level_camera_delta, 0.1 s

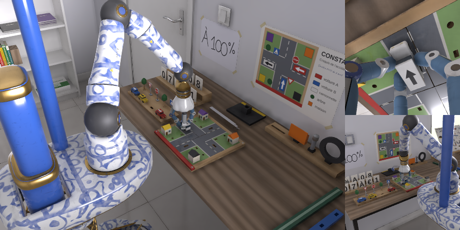R 47 786 1053, 2 100 0, 91 -1 -40, 21, tips 0 -17 144, 23 13 147, -12 3 142. Base. Camera 827, 0 57 82, 100 0 0

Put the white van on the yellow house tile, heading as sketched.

R500506500500500500485t500500500i483490492m506507499 B500500500
